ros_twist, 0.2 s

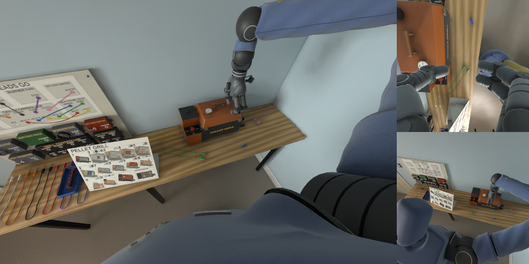R 614 -334 372, 0 -3 -100, -100 -6 0, 55, tips 0 -39 164, 15 38 165, -15 38 165. Base. Head -14 52. Camera 129 -27 852, 60 -15 -79, -25 -97 0

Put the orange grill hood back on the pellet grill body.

finished: true
